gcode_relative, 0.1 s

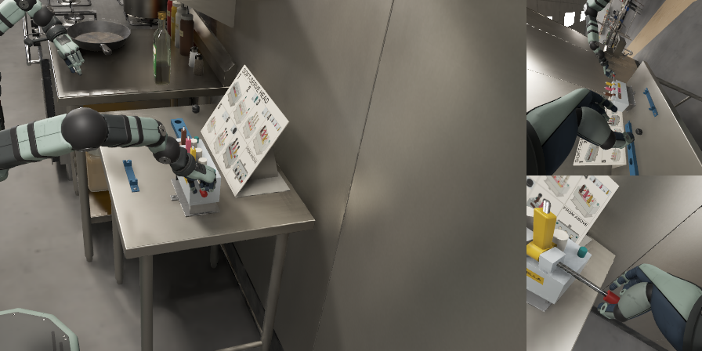R 617 -185 1005, 8 21 -98, 99 -14 5, 18, tips 12 19 104, 13 60 105, 6 38 60, -8 33 55. L 351 379 1122, 34 -16 -93, -28 92 -26, 29, tips 13 -11 104, 12 -68 106, 6 -37 62, -8 -34 55. Base. Camera 212 -1439 1954, 35 75 -56, 93 -36 10

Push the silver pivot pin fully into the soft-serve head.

T1 G91 G1 X0.1 Y-1.0 Z0.1 A0.0 B0.3 C0.0 S17.5
